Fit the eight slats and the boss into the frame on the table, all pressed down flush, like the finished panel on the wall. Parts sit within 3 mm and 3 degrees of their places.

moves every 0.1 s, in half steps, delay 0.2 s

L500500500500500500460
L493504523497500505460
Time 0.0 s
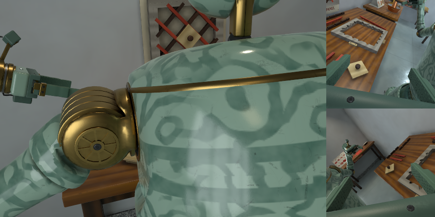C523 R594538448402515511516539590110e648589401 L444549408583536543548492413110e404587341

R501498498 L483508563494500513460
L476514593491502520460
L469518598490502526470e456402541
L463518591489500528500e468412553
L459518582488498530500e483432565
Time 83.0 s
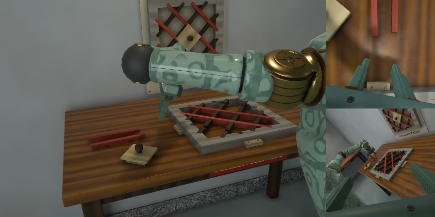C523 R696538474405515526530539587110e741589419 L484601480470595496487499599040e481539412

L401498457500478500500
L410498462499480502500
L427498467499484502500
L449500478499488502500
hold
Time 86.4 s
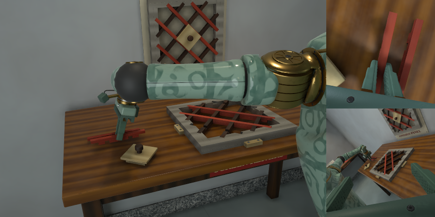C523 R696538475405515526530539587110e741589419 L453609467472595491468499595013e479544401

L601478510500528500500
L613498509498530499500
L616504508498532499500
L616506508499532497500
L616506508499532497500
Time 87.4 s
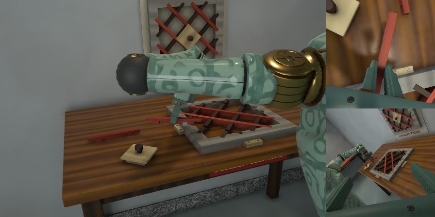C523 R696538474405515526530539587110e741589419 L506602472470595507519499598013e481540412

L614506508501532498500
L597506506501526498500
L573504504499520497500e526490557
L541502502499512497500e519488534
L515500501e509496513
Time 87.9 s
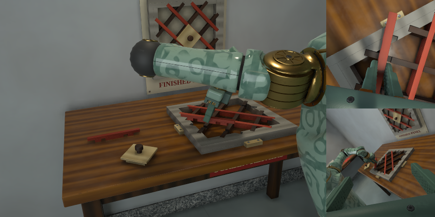C523 R696538474405515526530539587110e741589419 L533603474472595514543500590013e488536431

L503500499
hold
L500502500
L500516500499500497500
L500530500500498496500
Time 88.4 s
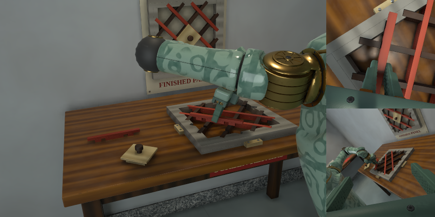C523 R696538475405515526530539587110e741589419 L537604474474595514547500588013e489536432

L497532501
L497522501
L499512497
L501506494
L504506495
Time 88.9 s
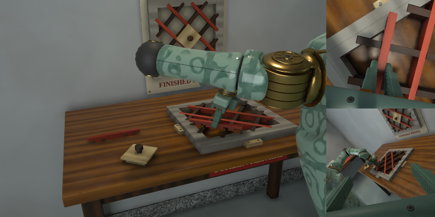C523 R696538474405515526530539587110e741589419 L536610474475596514546499589013e489539432

L504506500
L504508502
L501508503
L497506501
L496504500
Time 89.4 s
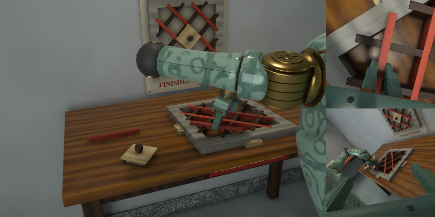C523 R696538475405515526530539587110e741589419 L537612474475596514546499589013e489540433

L497504496
L500504496
L502506496
L504504497
L502504501
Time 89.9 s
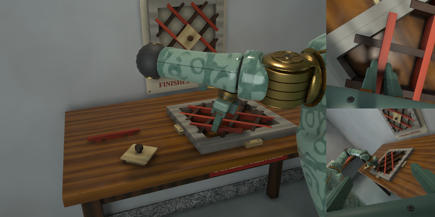C523 R696538475405515526530540587110e741589419 L536613474475596514546499589013e489541433

L501504503499500502500
L499504502501500503500
L496504500
L498506499502500501500
L501508498
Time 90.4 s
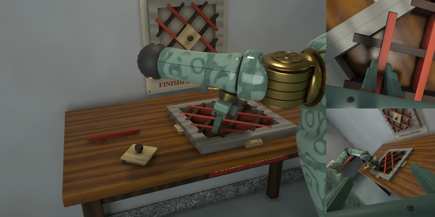C523 R696538474405515526530539587110e741589419 L537614474474596514546499589013e489541434

hold
hold
L501504498498500499527
hold
hold
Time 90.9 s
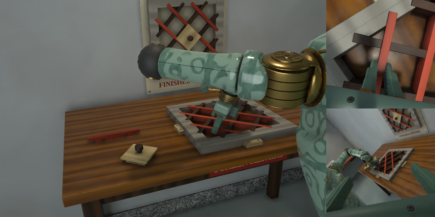C523 R696538474405515526530539587110e741589419 L537615474473595515546499589021e490541435

hold
L499492497
L498466499502492501500
L494436499502484501500
L466426502501478503500
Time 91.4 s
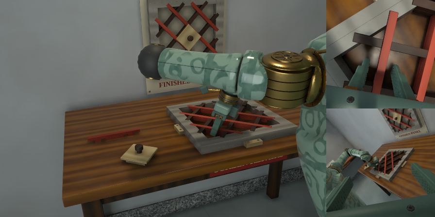C523 R696538475405515526530539587110e741589419 L536613474473595514544499590040e489540434

L435436502501476503500e481470451
L409460505501474503500
L397482507501474503500
L390498508498474504500
L388500507498474504500
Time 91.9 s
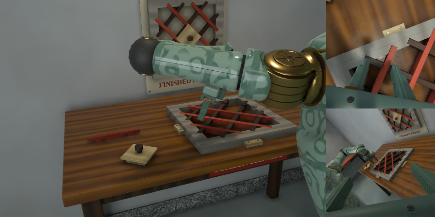C523 R696538474405515526530539587110e741589419 L519600475469595509524499597040e484536421

L388500507500474504500
L388500507502474505500
L388500507500474504500
L388500507500474504500
L388500507500474504500
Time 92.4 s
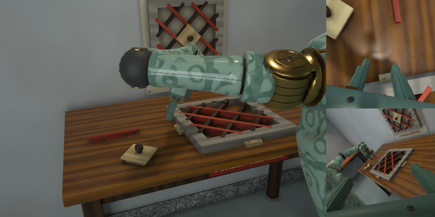C523 R696538474405515526530539587110e741589419 L491600478466594501501499600040e481540411

L388498507500474504500
L390498508500474504500
L392498508500476504500e504490520
L406500506500478504500
L425498504500482504500
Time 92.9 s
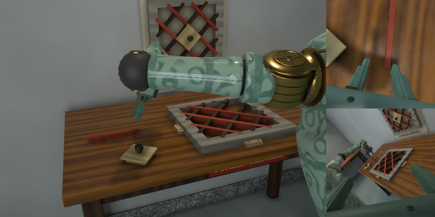C523 R696538474405515526530539587110e741589419 L462600480466594492478500597040e481540412

L457500502
L483498503
hold
hold
L493524497
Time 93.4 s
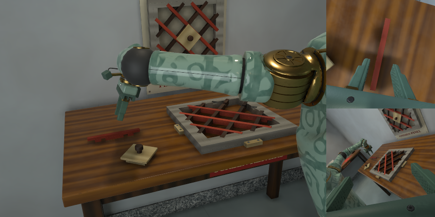C523 R696538474405515526530539587110e741589419 L452599481465593490470499595040e482539415

L486546493
L479564492
L479566492
L481558493
L485542495
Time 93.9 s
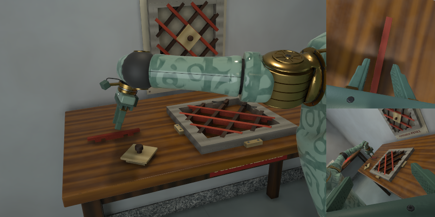C523 R696538474405515526530539587110e741589419 L448611479465593489470500595040e482543416

L493522497
hold
hold
L500498500500500500460
L500500500
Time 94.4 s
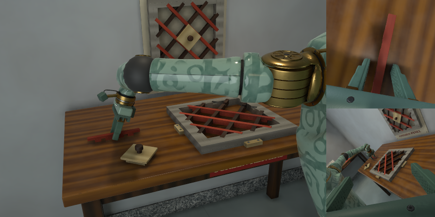C523 R696538474405515526530539587110e741589419 L447617479465593490470499595040e482545417

hold
hold
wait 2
L501470498
L504440500
L521420508500504500500
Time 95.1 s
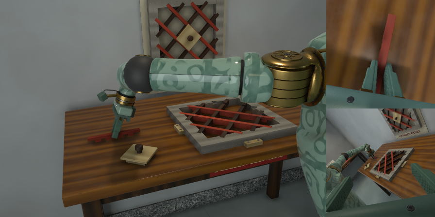C523 R696538474405515526530539587110e741589419 L447617479465593489470500595013e482544417

L542422518499508502500
L570444531499514502500
L590474538500518500500e506480520
L599496543498518499500
L601502544498520499500
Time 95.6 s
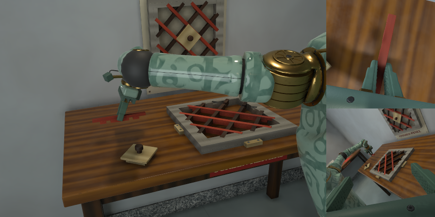C523 R696538474405515526530539587110e741589419 L457600483463593492478499597013e482539416

L602504542501520498500
L602504542501520498500
L602504542501518498500
L602504542500520500500
L602502542500520500500
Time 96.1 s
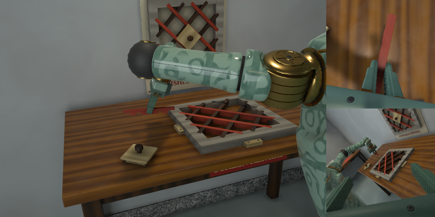C523 R696538474405515526530539587110e741589419 L484601494462593498495500600013e487537428

L602502542501520498500e537488562
L601502544499520497500
L601502544500520500500
L602502542500518500500
L602502542500520500500
